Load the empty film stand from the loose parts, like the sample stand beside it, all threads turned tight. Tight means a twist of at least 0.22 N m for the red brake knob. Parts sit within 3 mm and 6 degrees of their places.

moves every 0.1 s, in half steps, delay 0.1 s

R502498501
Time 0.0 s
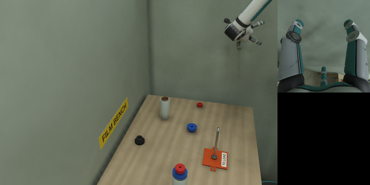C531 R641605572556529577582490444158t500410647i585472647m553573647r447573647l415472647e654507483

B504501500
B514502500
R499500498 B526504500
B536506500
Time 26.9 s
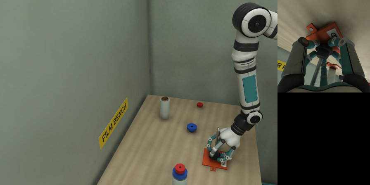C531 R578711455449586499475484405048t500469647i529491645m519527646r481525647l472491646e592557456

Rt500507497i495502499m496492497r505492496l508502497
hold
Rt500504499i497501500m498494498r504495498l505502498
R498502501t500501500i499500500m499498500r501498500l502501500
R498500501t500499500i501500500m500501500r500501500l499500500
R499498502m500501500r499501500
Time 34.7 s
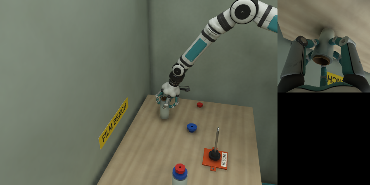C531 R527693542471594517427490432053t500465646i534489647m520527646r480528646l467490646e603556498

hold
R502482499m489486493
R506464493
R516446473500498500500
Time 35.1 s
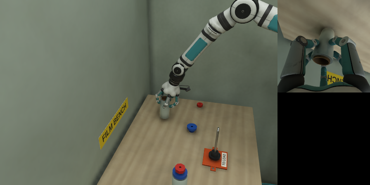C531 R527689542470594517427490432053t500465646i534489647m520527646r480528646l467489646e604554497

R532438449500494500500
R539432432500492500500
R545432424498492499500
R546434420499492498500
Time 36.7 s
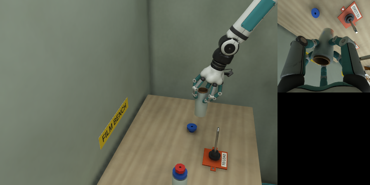C531 R565642475469595506455491411053t500465646i534489646m520527646r480528646l467489646e648503460

R553466411498478499500
R549484418500478500500
R541502431500480500500
R526518455499486498500
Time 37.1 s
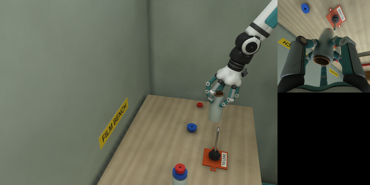C531 R575638457468595501469491405053t500465646i534489646m520527646r480528646l467490646e660501456

R509524482
R501518496498498499500
hold
hold
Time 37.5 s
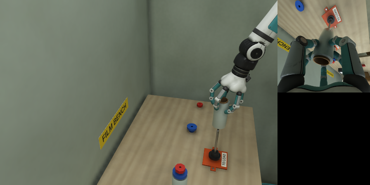C531 R577642454469595500472491404053t500465646i534489646m520527646r480528646l467489646e657501456

hold
R501496502
R501500502
R501512502
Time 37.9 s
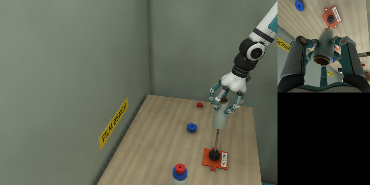C531 R577642454469595500472490404053t500465646i534489646m520527646r480528646l467489646e657501456

R501530502
R503552505501498498500
R503572505
R501586504
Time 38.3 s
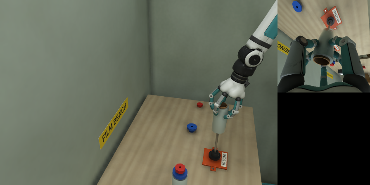C531 R577653455470595500473491404053t500465646i534489646m520527646r480528646l467490646e645504456

R501594502
R502592501
R504586501
R504568501
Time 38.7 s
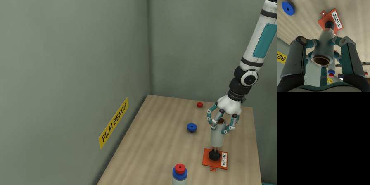C531 R577673455470595500473491404053t500465646i534489646m520527646r480528646l467490646e623515455

R504548501i481504492m488487493r511486494
R504536501
R501530502
R501526502
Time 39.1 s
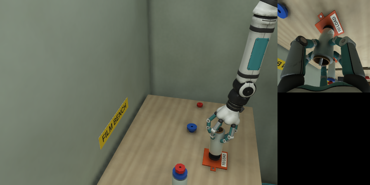C531 R577683455469595500473491404053t500465646i534489646m520527646r480528646l467490646e614523455

R501522502
R502512501
hold
hold
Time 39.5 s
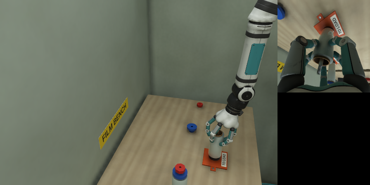C531 R577686455469595500473491404053t500466646i534489646m520527646r480528646l467490646e612526455

hold
Rt500507498i490502497m494493497r506493497l508502497
Rt500499500i499500500m500499500r500499500l501500500
Ri501500500m500501500r500501500l499500500
R501500502500498500500m500501500r500501500
Rt500500499i501500500m500501500r500501500
Rt500499500m501501500r500501500l499500500
Rt500495500i504498500m503504500r497504500l496498500
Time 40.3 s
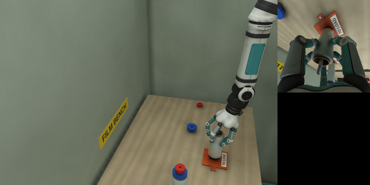C531 R577686455470595500474491404058t500463646i536489647m521529647r478530647l465489646e611526455

Rt500494500i506497500m504506500r497505500l493498500
Ri505498500m503504500r497504500l495498500
Rt500498500i502499500l498499500
hold
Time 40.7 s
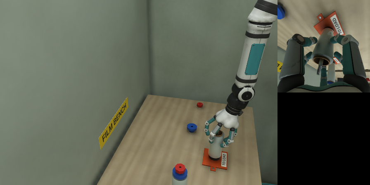C531 R577686455470595500474491404069t500457646i541487647m525534647r475535647l460487646e611526455

R503500503
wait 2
R501498502
hold
R501490502t500498500i502500500m502502500r499502500l498499500
R501476502
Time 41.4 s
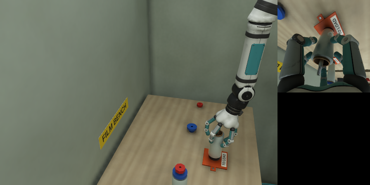C531 R577686455470595500474491404069t500457646i541487647m525534647r475535647l460487646e612525456

R502456501
R502434501
R501418504
R500410508503496497500
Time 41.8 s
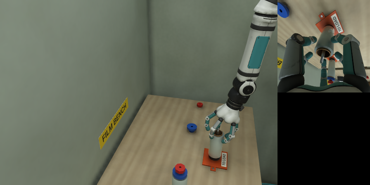C531 R577675455469595500474491404074t500456646i543486647m526536647r474537647l458486646e624515456

R495416524504496495500
R483438551504498493500
R473468578505498491500
R469500591506496487500
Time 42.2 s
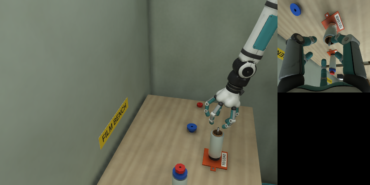C531 R574660463473596502475495403074t500456646i543486647m527536647r474537647l458486646e636508460

R470528595506492487500
R473546592506488487500
R475552586504486487500
R476558581503484484500
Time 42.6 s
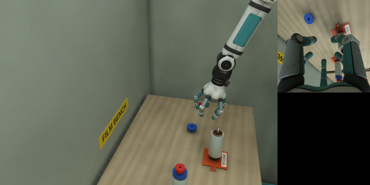C531 R568667482483598503482500402074t500456646i543486647m527536647r474537647l458486646e624516470

R478564577502482486500
R479568573501480488500
R480572569499480489500
R482578561499482489500
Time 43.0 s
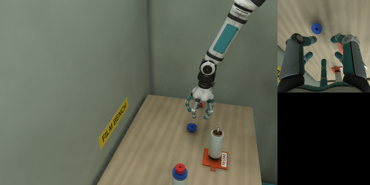C531 R563681498493600502496502400074t500456646i543486647m527536647r474537647l458486646e612531481

R485580550498484491500
R490578535500486494500
R494566521499490496500
R498546508501494498500
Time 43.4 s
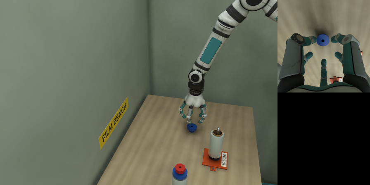C531 R560698508500600500508500400074t500456646i543486647m527536647r474537647l458486646e603547489

R502526501
R502512499
hold
hold
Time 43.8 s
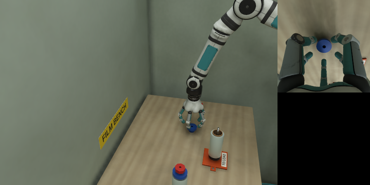C531 R560704508500600500509500400074t500456646i543486647m527536647r474537647l458486646e602550489

hold
hold
hold
R501496496
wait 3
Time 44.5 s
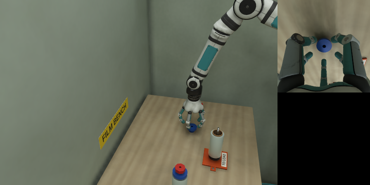C531 R560704508500600500509500400074t500456646i543486647m527536647r474537647l458486646e602550489

R502510501
R504520501t500501501i498500500m499498500r501498500l501501501
R502528499t500500501m499499499l501500500
R500528500t500504499i493502498m496495498r504494498l506502499
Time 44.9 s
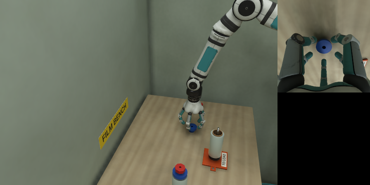C531 R560707508500600500509500400072t500456647i542486647m526536647r474536647l458486647e600553490

R502524499t500502500i499501500m499499500r501498500l502501500
R502516499t500503499i498501499m499499500r501498499l502501499
R502508499t500505499i495502499m497496499r503495499l505502499
Rt500501500i499500500m499500500r500499500l501500500
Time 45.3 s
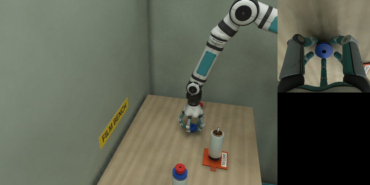C531 R560712508500600500509500400066t500459646i539488646m524533646r476533646l461487646e599556490

Ri501499501r499501501l499500501
Rt500500501i501499501m501501501r500501501l499500501
Rt500504501i497501501m498497501r503497501l504501501
Rt500508500i493503500m496494500r505493500l508502500
Rt500510500i490503500m494491500r506491500l510503500
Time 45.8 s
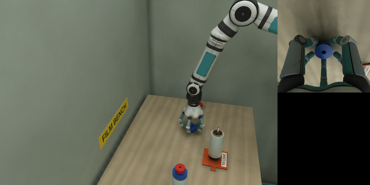C531 R560712508500600500509500400057t500464647i535489647m522530647r479529647l465489647e599556490

Rt500506500i495502500m494492500r503495500l505502500
Rt500500499i499500500m501500500r500499500l505502500
Rt500504498i496501498m498497498r503495497l504501498
Rt500508497i491503496m495493496r507491496l509503496
Rt500511496i486504494m492489494r509488494l512504494
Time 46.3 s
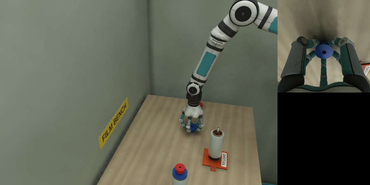C531 R560712508500600500509500400050t500467647i532490647m520527647r481526647l470490647e599556490

Rm492489495
Ri487504495
Rm492490496
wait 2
R502482501
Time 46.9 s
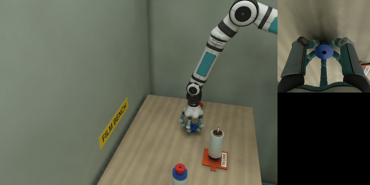C531 R560712508500600500509500400048t500468646i531490646m519527646r481525647l471490646e599556490

R502462499499498502500
R506440485502496507500
R513422470505494512500
R518412453506492514500
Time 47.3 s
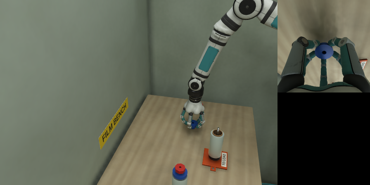C531 R561700505495600502512502401048t500468646i531490646m519527646r481525647l471490646e603545487

R521412442506490516500i487503495r509490495l511504496
R522414431504488514500
R525416430503486511500
R525420428502484507500
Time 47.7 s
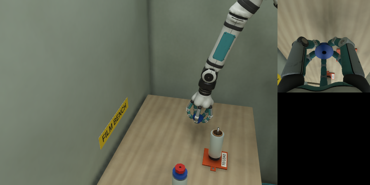C531 R565682491484599505520508402048t500468646i531490646m520527646r481526647l471490646e614527476

R526424426499484502500
R524426424499482496500
R523426421498482491500
R524428419496480484500
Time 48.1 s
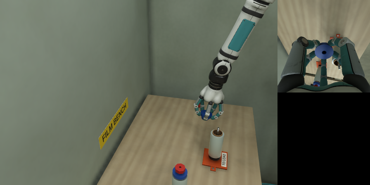C531 R570666475485599503532508406048t500468646i531490646m520527646r481526647l471491646e627514465

R525432420497480482500
R522440425497480482500
R522452433496480484500
R516474453497486489500
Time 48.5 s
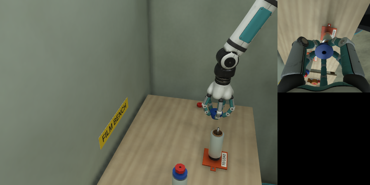C531 R575653459497600500546502411048t500468646i531490646m520527646r482526647l471491646e637508457

R508494473500492494500
R503502490499496496500
hold
hold
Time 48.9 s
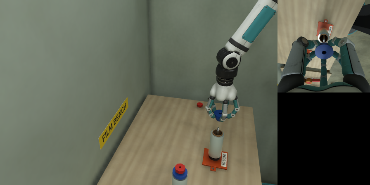C531 R576653455500600500550500413048t500468646i531490646m520527646r482526647l471491646e636508455

hold
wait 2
R503500503
hold
Rt500509497m492489495r510490495l511503496
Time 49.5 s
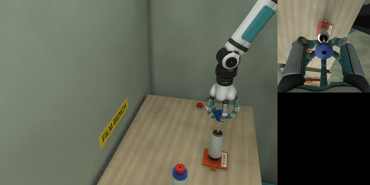C531 R576653455500600500550500413048t500468646i531490646m520527646r482526647l471491646e636508456

hold
hold
R501512502
R501526502
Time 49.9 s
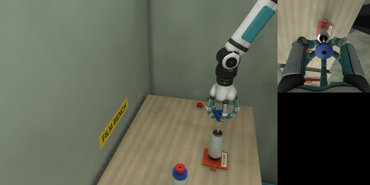C531 R576654455500600500550500413048t500468647i531490646m520526646r482526647l471490646e635508456

R501538502
R501544502
R501538502
R502528501
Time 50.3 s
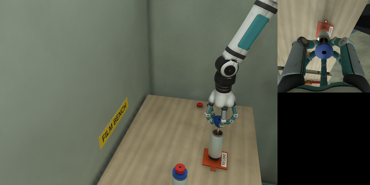C531 R576663455501600500550500413048t500468647i531490646m520526646r482526647l471490646e628513456

R502524501
R504524501
R501526502m491490495
R501530502
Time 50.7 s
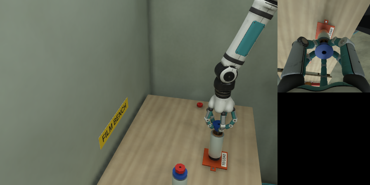C531 R576669455501600500550500413048t500468647i531490646m520526646r482526647l471490646e623516456

R501530502
R504526501
R502522501
R502518501
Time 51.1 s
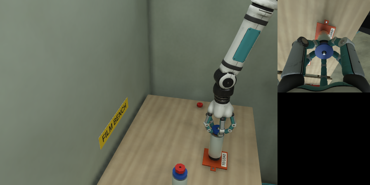C531 R576675455501600500550500413049t500468647i531490646m520527646r482526647l471490646e618519456

R501510502
hold
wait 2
Rt500505499i493502498m495495498r505495498l506501498
Rt500499500i499500500m500499500r500499500l501500500
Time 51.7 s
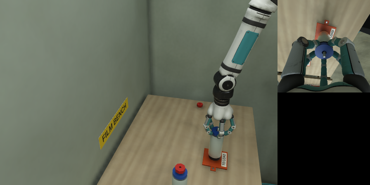C531 R576676455500600500550500413051t500467647i532490647m520527647r481527647l470490647e617520456

Ri501500500m500501500r500501500l499500500
Rm500501500r500501500
Rt500499500i501500500m500501500r500501500l499500500
Rm501501500r499501500
Rt500495500i505498500m503504500r497504500l495498500
Rt500493500i507497500m504506500r495506500l492497500
Ri505498500m503504500r496505500l493498500
Ri502499500m501501500
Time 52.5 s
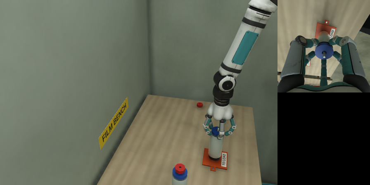C531 R576676455500600500550500413063t500461647i538488647m524532647r477532647l464488647e617520456

R502496501t500503500i498501500m498498500r502497500l503501500
R502484501t500502499i499500499m499499499r501498499l502500499
R503468503t500505498i494502498m496495498r504494497l507502498
R504444507499500502500t500502500i499500500m499499500r501498500l501500500
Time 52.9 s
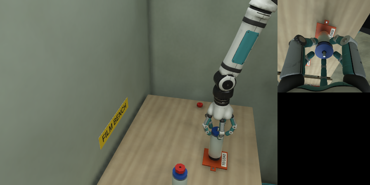C531 R576674455500600500550500413061t500462646i537488646m523532646r478531647l464488646e620518456

R504428516501502504500t500499500
R505436547500506506500t500503500i496501499m497496499r503496499l504502499
R508460579502512509500t500500501i500500501m500500501r501499500l500500501
R508486600501516511500t500501500i499501500m499499500r501498499l501501500
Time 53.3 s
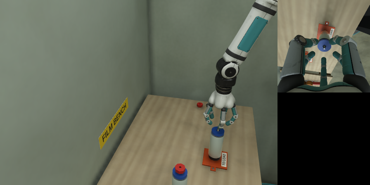C531 R577661462496600500547502412054t500464646i534489646m521529646r480527646l467489646e631511460

R509504605503516511500t500504498i493502498m496494498r504495498l507502498
R511518603505514512500t500501500i499500500m500499500r499501501l499500500
R512526601505512510500m501501501
R510532601506510508500
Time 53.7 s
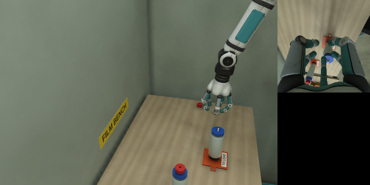C531 R578663484488599503537507407050t500466646i531490645m519526646r481526646l469490646e632512470

R508534600507510506500
R509536598507508504500
R509538596505506504500
R509540596504504501500
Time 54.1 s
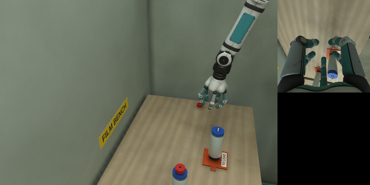C531 R580671505485599507530512405054t500465646i533489646m521529647r479528647l466489646e627518482

R509542596505502497500
R508544594504502495500
R508544594502502494500
R508544594500500494500
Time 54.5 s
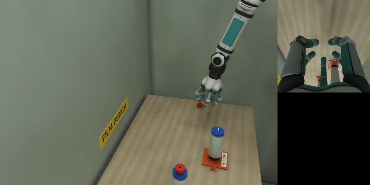C531 R581680525487599509529512405054t500465646i533489646m521529647r479528647l466489646e624527496

R509546592498500493500
R509548592496500493500
R509548592495500490500
R507550590495502490500
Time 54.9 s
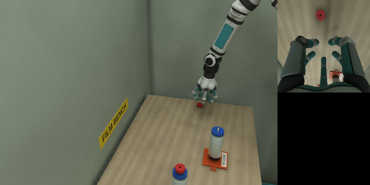C531 R583691546493600506529508405054t500465646i533489646m521529647r479528647l466489646e622541509

R508550586494502492500
R507548575493502494500
R505546562495502494500
R504538535499500498500
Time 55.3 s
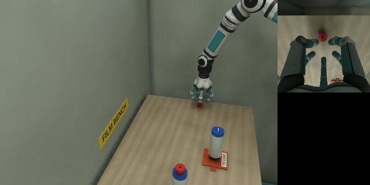C531 R584702563499600500528501404054t500465646i533489646m521529647r479528647l466489646e622557520

R504528509500498500500
R502514499
hold
hold
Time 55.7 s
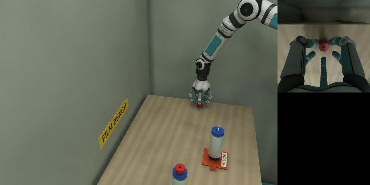C531 R584707566500600500529500404054t500465646i533489646m521529647r479528647l466489646e621561521

hold
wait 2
R502496494
hold
hold
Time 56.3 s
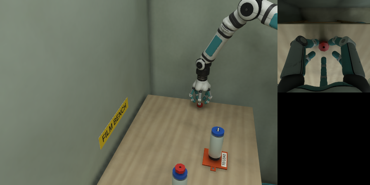C531 R584707566500600500529500404054t500465646i533489646m521529647r479528647l466489646e621560521

hold
R501508498
R501518498t500501500i499501500m498498500r501498500l501500500
R501524498m499499500r501499500
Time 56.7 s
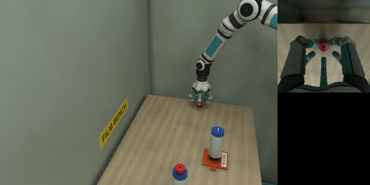C531 R584709566500600500529500404054t500465646i533489646m521528647r479528647l466489646e621562521

R502524501t500504499i495502499m496495498r504495498l505501499
R502520499t500501500i499500500m499499500r501499500l501500500
R502514499
R502506499t500503499i496501498m497496498r503496498l505502498
